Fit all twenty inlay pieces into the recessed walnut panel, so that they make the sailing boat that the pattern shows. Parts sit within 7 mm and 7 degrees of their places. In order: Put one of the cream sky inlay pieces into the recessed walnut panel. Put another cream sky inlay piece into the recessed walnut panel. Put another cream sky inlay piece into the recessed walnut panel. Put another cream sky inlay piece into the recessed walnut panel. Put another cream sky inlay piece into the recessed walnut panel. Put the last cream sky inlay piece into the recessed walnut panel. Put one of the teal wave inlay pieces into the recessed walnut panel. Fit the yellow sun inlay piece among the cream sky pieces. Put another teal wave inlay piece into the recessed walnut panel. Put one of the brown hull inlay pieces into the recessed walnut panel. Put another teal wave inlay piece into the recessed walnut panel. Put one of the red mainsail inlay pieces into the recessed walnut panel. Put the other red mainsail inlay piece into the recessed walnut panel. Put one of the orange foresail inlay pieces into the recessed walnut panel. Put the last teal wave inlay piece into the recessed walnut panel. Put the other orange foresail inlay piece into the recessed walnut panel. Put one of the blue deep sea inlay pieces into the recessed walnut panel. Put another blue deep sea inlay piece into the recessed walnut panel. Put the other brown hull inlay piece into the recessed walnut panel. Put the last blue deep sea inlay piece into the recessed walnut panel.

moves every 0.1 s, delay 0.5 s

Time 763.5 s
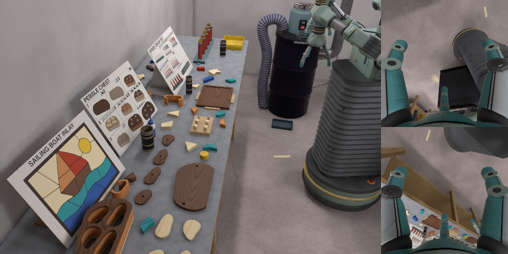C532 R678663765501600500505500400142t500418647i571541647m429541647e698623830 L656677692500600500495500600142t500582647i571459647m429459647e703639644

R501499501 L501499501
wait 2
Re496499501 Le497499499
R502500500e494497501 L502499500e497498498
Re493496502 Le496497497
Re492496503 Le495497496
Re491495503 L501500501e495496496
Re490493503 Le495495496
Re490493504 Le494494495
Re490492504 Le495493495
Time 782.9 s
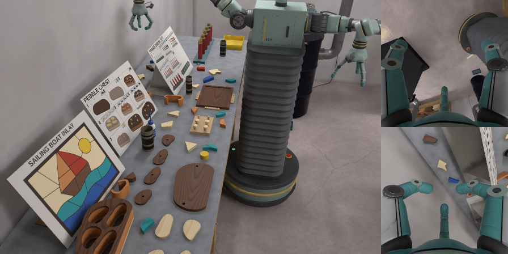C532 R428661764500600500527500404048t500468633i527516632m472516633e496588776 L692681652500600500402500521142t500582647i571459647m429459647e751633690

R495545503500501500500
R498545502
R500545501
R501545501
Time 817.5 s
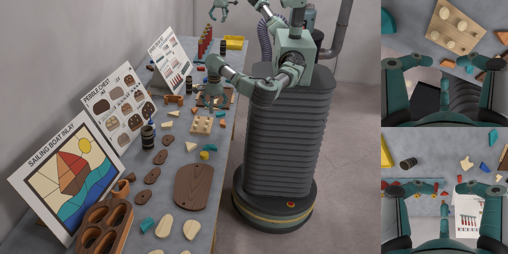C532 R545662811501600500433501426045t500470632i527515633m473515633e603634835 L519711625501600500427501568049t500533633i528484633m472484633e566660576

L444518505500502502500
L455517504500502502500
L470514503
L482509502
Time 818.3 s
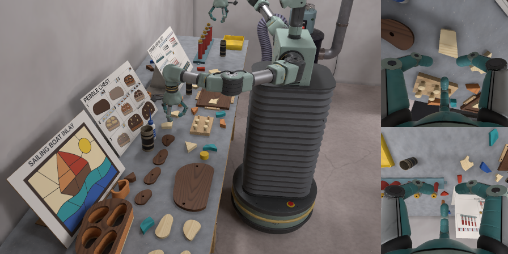C532 R545662811501600500433501426045t500470632i527515633m473515633e603634835 L473726629501600501431500572049t500533633i528484633m472484633e540665606

hold
hold
hold
L502501499
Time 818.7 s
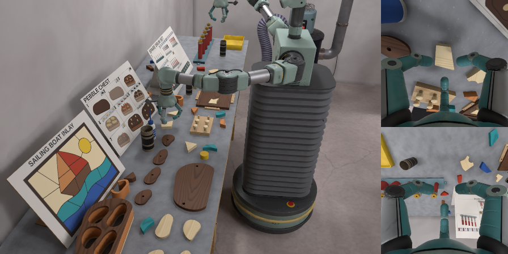C532 R545662811501600500433501426045t500470632i527515633m473515633e603634835 L470727629500600500431500573049t500533633i528484633m472484633e538666609

L502504499
L502508498
L502510499
L502512499
L502511499499500500500
L502508499
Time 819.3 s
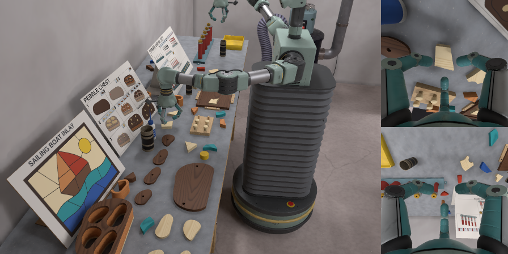C532 R545662811501600500433501426045t500470632i527515633m473515633e603634835 L470728629500600500431500573049t500533633i528484633m472484633e538666608

L502505500
hold
L501501500
hold
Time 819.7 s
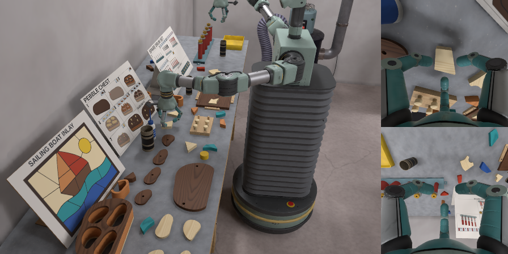C532 R545662811501600500433501426045t500470632i527515633m473515633e603634835 L470732629500600500431500573049t500533633i528484633m472484633e538669608

hold
hold
Lt500496500i496502500m504502500
Lt500495500i495502500m505502500
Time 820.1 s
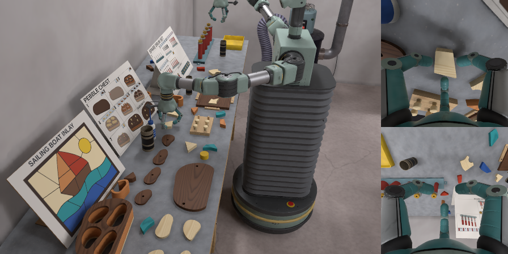C532 R545662811501600500433501426045t500470632i527515633m473515633e603634835 L470734629500600499431500573049t500533633i528484633m472484633e538670609

Li495502500m505502500
Li495503500m504503500
Lt500493500i495503500m502501500
Lt500497499i498501499m502501499
L502498500t500496498i497502498m503502498
L502491500i497503497
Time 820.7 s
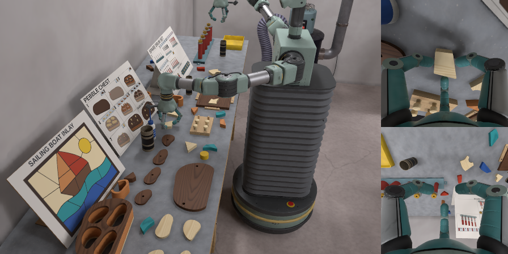C532 R545662811501600500433501426045t500470632i527515633m473515633e603634835 L470734629500600499431500573041t500529633i525486633m475486633e538670609

L503481501
L510467509501501500500
L520459520500503500500
L534466536500506500500
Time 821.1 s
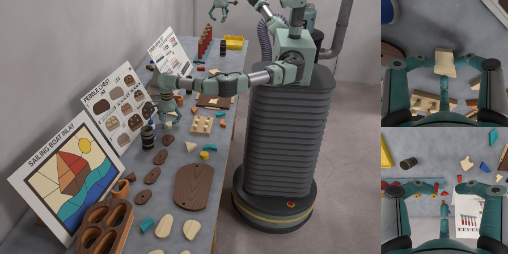C532 R545662811501600500433501426045t500470632i527515633m473515633e603634835 L470734629500600499431500573039t500527634i523485634m476486633e538670609

L546479549500508500500
L553492557501509499500
L554497559501510499500
L554499560501510499500
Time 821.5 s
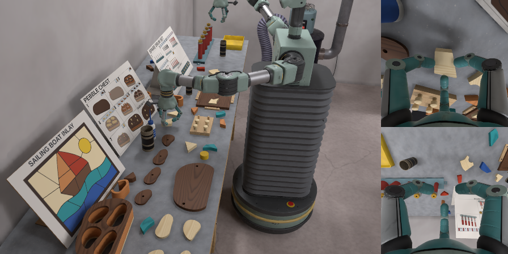C532 R545662811501600500433501426045t500470632i527515633m473515633e603634835 L473725632500600500432500573039t500527634i523485633m476486633e540664606

L554500560500510500500
L553501559500509500500
L550504555501509499500
L543510547501507499500
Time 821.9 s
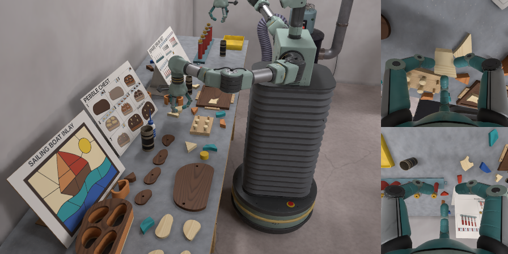C532 R545662811501600500433501426045t500470632i527515633m473515633e603634835 L490720651500600500440500580039t500527634i523485633m476486633e542661602

L534515536501506499500i498504498m503501498e489516522
L523514524e492517516
L515510514501503499500
L508505506
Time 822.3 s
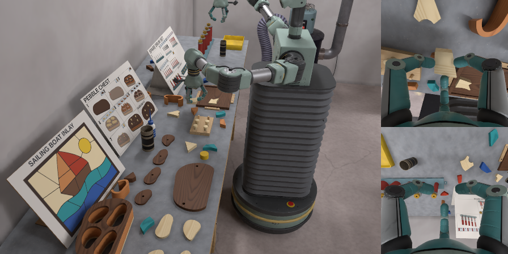C532 R545662811501600500433501426045t500470632i527515633m473515633e603634835 L506720670499600499449500586039t500527634i523485633m476486633e539662608

hold
hold
hold
hold
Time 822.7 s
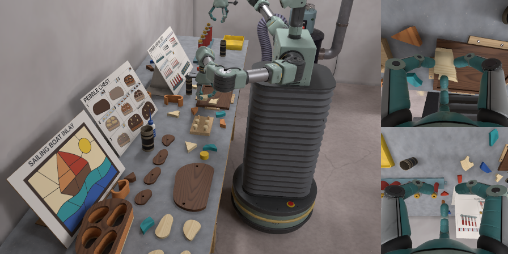C532 R545662811501600500433501426045t500470632i527515633m473515633e603634835 L518725682500600500455500589039t500528634i524486633m477486632e536667614

hold
hold
L500499499
hold
hold
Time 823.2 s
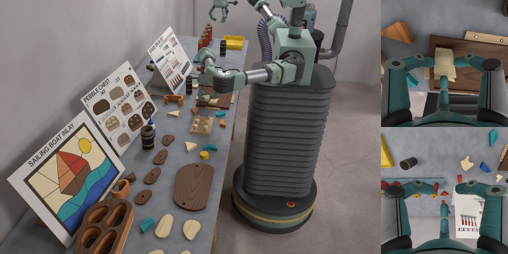C532 R545662811501600500433501426045t500470632i527515633m473515633e603634836 L519726683501600500456500590039t500528634i524486633m477486632e535668615

hold
L501500498500499501500
L501501498
L502502498501499501500t500496497m502502499
L502503499
L502504499
L501505499
L501505499
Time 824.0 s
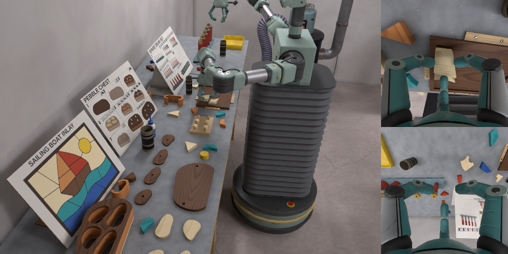C532 R545662811501600500433501426045t500470632i527515633m473515633e603634836 L519726683500600500456500590039t500528634i524486633m477486632e536668615

L501505499
L502503500
L503501500
hold
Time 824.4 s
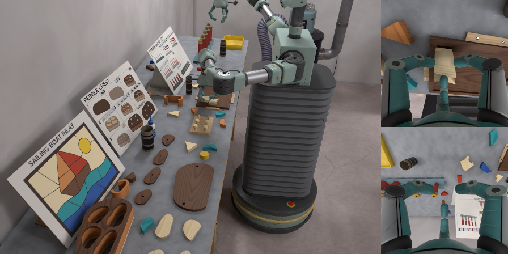C532 R545662811501600500433501426045t500470632i527515633m473515633e603634836 L519728683499600501455499589039t500528633i524486633m477486632e536670614

hold
L501500499
L501502499
L500502499t500496498m501502500
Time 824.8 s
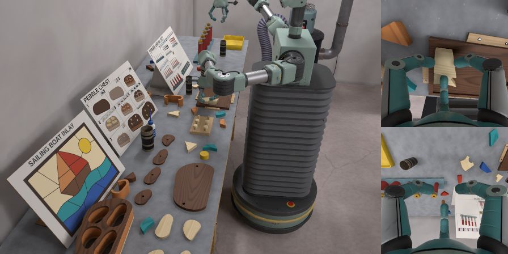C532 R545662811501600500433501426045t500470632i527515633m473515633e603634836 L519730683500600501455499589039t500528633i524486633m477486632e536671614

L500501498
L500499498
hold
hold
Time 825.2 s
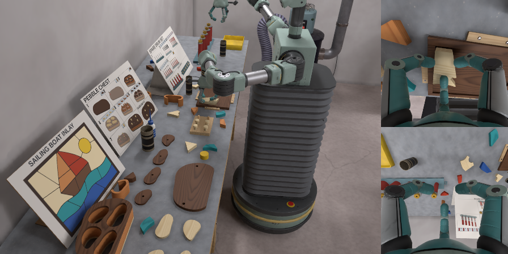C532 R545662811501600500433501426045t500470632i527515633m473515633e603634836 L519730683499600501455499589039t500528633i524486633m477486632e536671614

Lt500497499i498502499
Lt500499500i499501500m500501500
Lt500501500i501500500m499500500
Lt500502500i502499500m498499500
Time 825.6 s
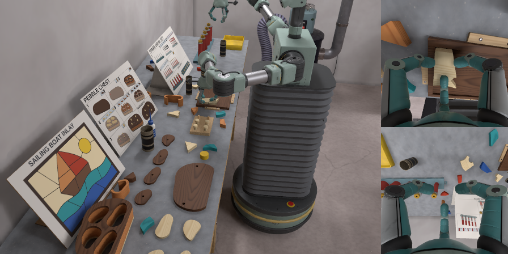C532 R545662811501600500433501426045t500470632i527515633m473515633e603634836 L519731683500600501455499589039t500528633i524486633m477486633e536671614

Lt500504500i503498500m497498500
Lt500503500i502499500
Lt500501500
hold
hold
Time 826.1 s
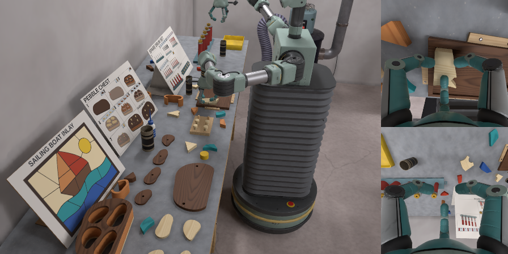C532 R545662811501600500433501426045t500470632i527515633m473515633e603634836 L519731683499600501455499589040t500528633i524485633m476486633e536671614

L501497499
L501494499
L501491499
L501491499
L501493499
hold
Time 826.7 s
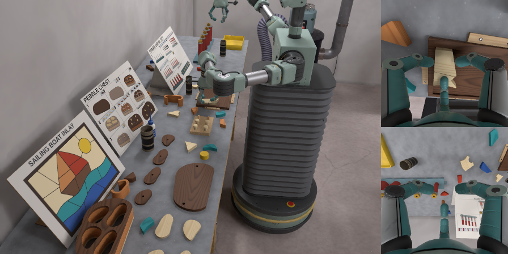C532 R545662811501600500433501426045t500470632i527515633m473515633e603634836 L519730683499600501455499589045t500531633i526484633m474484633e536671614

hold
hold
L500492495500498500500
L498486488500496500500
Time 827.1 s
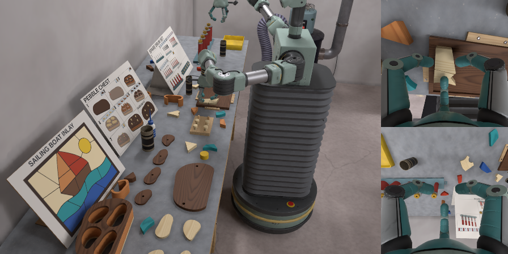C532 R545662811501600500433501426045t500470632i527515633m473515633e603634836 L519728683499600501455499589045t500531633i526484633m474484633e536669614

L495483471500489500500
L492486455500483500500
L488490440500477500500
L487493432500475500500
L486496429500473500500
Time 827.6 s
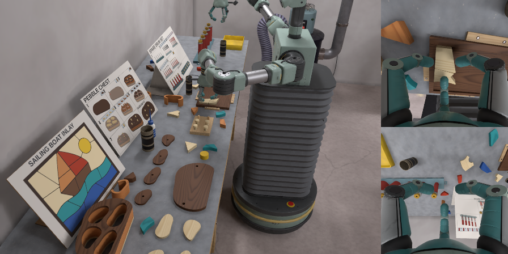C532 R545663811501600500433501426045t500470632i527515633m473515633e603634836 L519727682499600501454499589045t500531633i526484633m474484633e536668613

L486497429500473500500
L486498429499472500500
L486498429499472500500
L486498429499473500500
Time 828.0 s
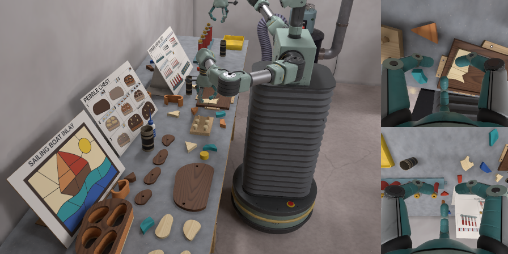C532 R545662811501600500433501426045t500470632i527515633m473515633e603634836 L514722663499600501433499574045t500531633i526484633m474484633e544666598

L486498429499473500500
L486499429499473500500
L486499429499472500500
L486501431500473500500
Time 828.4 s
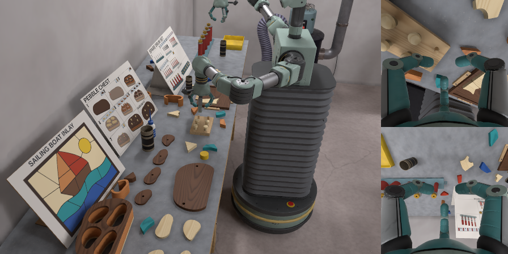C532 R545662811501600500433501426045t500470632i527515633m473515633e603634836 L510722640499600501414499551045t500531633i526484633m474484633e556666584

L487503435500475500500
L489509445499479500500
L492513456499483500500
L495513470499488500500
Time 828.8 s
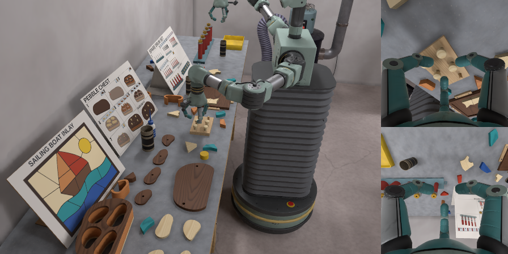C532 R545662811501600500433501426045t500470632i527515633m473515633e603634836 L504722615500600500402500519045t500531633i526484633m474484633e565666576

L498509482499493501500
L499503492499497501500
hold
L501499500
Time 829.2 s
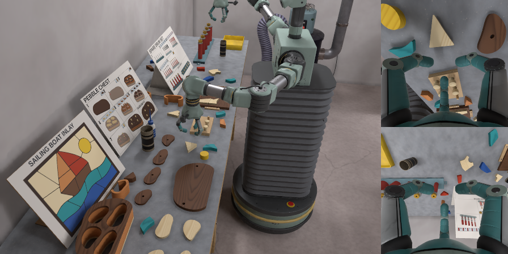C532 R545662811501600500433501426045t500470632i527515633m473515633e603634836 L499724592500600500401500489045t500531633i526484633m474484633e568668574

hold
hold
hold
hold
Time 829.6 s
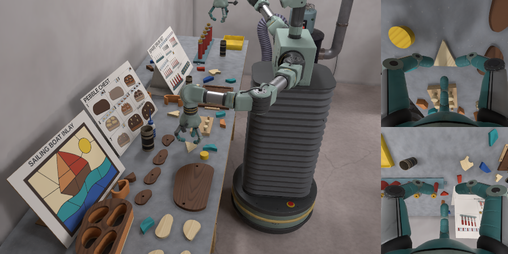C532 R545662811501600500433501426045t500470632i527515633m473515633e603634836 L498727586500600500402500480045t500531633i526484633m474484633e568669574

L501498502
hold
hold
L501498501
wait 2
L501501500t500501500i499501499m501501499
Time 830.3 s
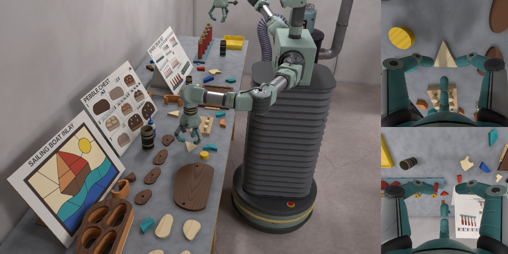C532 R545662811501600500433501426045t500470632i527515633m473515633e603634836 L498727586500600499402500480045t500531633i526484633m474484633e568669574

L501504499t500499499i496503498m504503498
L502508499t500498500i498501500m502502500
L502510499t500500499i499501500m501501500
L502511500t500499499i498501499m502501499
L501510500t500498500i501500500m500499500
L501508500i501500501m499500501
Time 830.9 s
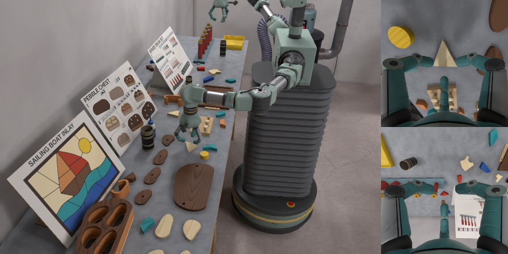C532 R545662811501600500433501426045t500470632i527515633m473515633e603634836 L498728586500600499402500480043t500531633i525485632m475485632e568669574

L501505501501500500500
hold
L501500500
L501499500
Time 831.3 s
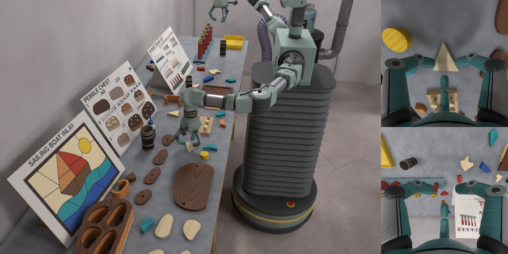C532 R545662811501600500433501426045t500470632i527515633m473515633e603634836 L498732586500600499402500480039t500529632i523487632m477486632e568671574

hold
hold
Lt500495500i495502500m505502500
hold
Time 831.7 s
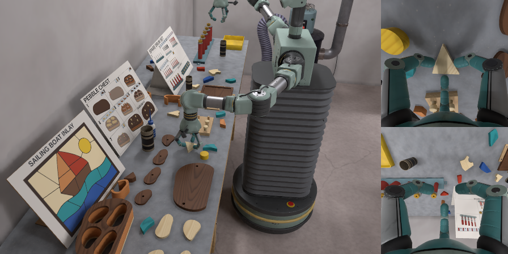C532 R545662811501600500433501426045t500470632i527515633m473515633e603634836 L498734586500600500402500480040t500528633i525486633m475486633e568672574

Lt500496500i495503499m505502499
Lt500497500i495503499m505503499
Lt500501500i498501499m502501499
Lt500500499i497502498m503502499
L501495500t500500498
L501487500m502501499
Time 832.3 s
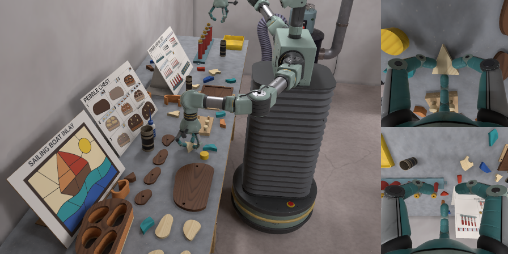C532 R545662811501600500433501426045t500470632i527515633m473515633e603634836 L498734586500600500402500480032t500524633i521488633m479488633e568672574

L502475506500503500500
L504463515500510500500
L506461529500520500500
L509468543500530500500
L511480554500537500500
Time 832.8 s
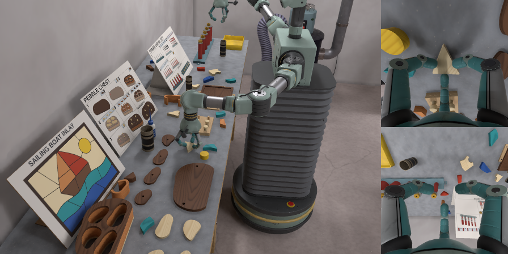C532 R545662811501600500433501426045t500470632i527515633m473515633e603634836 L498733586500600500402500480031t500525632i520489633m480489633e568671574

L511491558500541500500t500499500
L511496559500542500500
L511499559500542500500
L512499559500542500500i498502499
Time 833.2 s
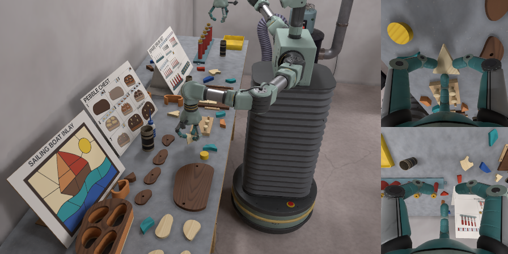C532 R545662811501600501433501426045t500470632i527515633m473515633e603634836 L499722592500600500400500495031t500525632i520489633m480489633e567666574

L512499559501542500500
L512498559501541500500
L512498559501541500500
L512499559500541500500
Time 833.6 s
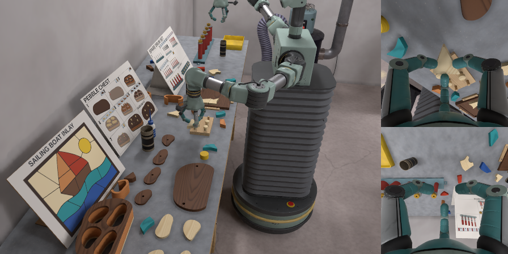C532 R545662811501600500433501426045t500470632i527515633m473515633e603634835 L503718613500600500411500545031t500525632i520489633m480489633e563664578

L512500558500542500500m502501498
L512500558500542500500
L512500558500542500500
L511500559501541500500
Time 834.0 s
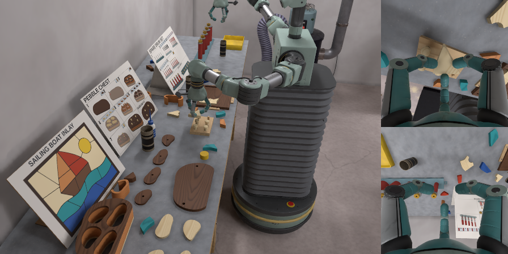C532 R545662811501600500433501426045t500470632i527515633m473515633e603634836 L507718634500600500445500583031t500525632i520489633m480489633e555663585

L511501559501541499500
L511503557500540499500t500498499m501502499
L511506555500540500500
L510510549501535500500
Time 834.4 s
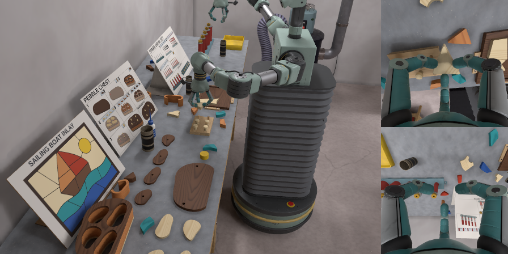C532 R545662811501600500433501426045t500470632i527515633m473515633e603634836 L511719656500600500495500600031t500525632i520489633m480489632e546660597

L509513540501530500500
L507514529501522500500
L505511518500514500500
L503506510501508500500
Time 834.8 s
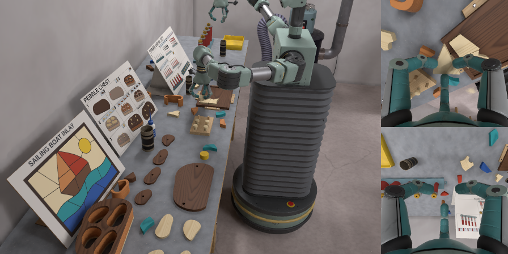C532 R545662811501600500433501426045t500470632i527515633m473515633e603634836 L514720677500600500545500590031t500525632i520489633m480489632e537659613

hold
hold
hold
hold
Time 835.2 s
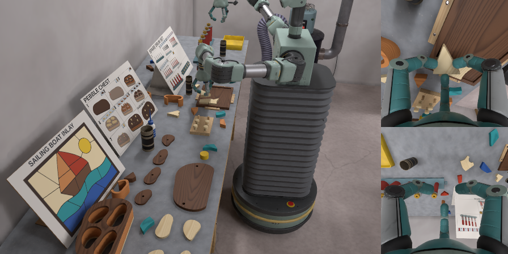C532 R545663812501600500433501426045t500470632i527515633m473515633e603634836 L517725691501600500573500568031t500525632i520489633m480489632e533660623

hold
hold
L501499498
hold
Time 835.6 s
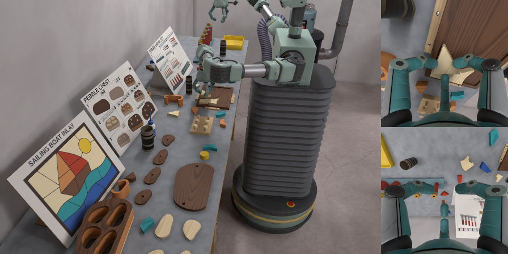C532 R545662811501600500433501426045t500470632i527515633m473515633e603634836 L517726693501600501576499565031t500525632i520489633m480489632e533661624

L501499498
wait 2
L501500499500501501500
L501501499
L501502499499501500500i499502499m501501500
L500503499
L500505499
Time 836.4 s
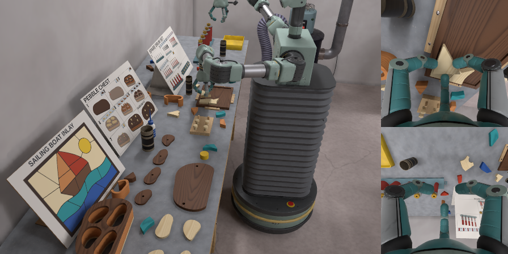C532 R545662811501600500433501426045t500470632i527515633m473515633e603634836 L517726693501600501576499565031t500525632i520489633m480489632e533661624

L501507499
L501509499
L501508499
L500505498
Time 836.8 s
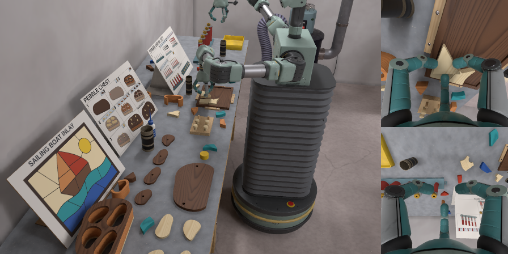C532 R545662811501600500433501426045t500470632i527515633m473515633e603634836 L517727693501600500577500564031t500525632i520489633m480490632e533661625

L500501497
hold
L500499498
hold
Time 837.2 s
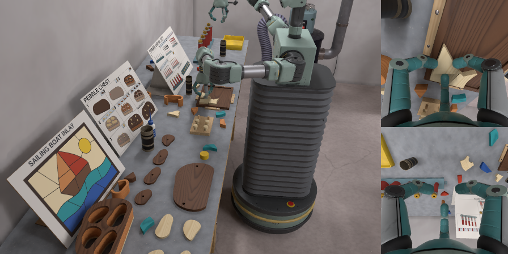C532 R545662811501600500433501426045t500470632i527515633m473515633e603634836 L517730693501600500577500564031t500525632i520489633m480490633e532663625

hold
hold
Li499501499
Lt500499500i500501500
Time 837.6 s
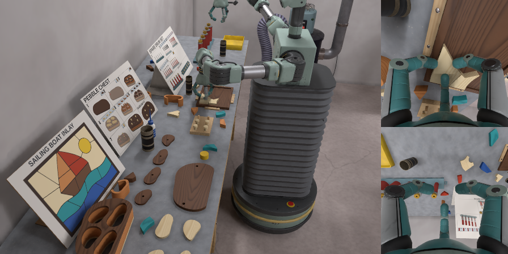C532 R545662811501600500433501426045t500470632i527515633m473515633e603634836 L517731692501600500577500564031t500525632i520489633m480490633e532663624

Lt500501500i501500500m499500500
Lt500503500i502499500m498499500
Lt500504500i503498500m496498500
Lt500502500i503497500m496497500
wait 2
Lm500499500
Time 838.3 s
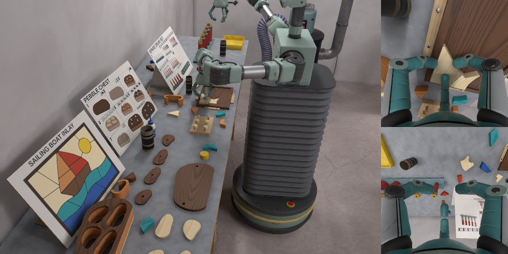C532 R545662811501600500433501426045t500470632i527515633m473515633e603634836 L517731692501600500577500564033t500526632i521489633m479489633e532663624

L501496499
L501494499
L501491499
L502491499
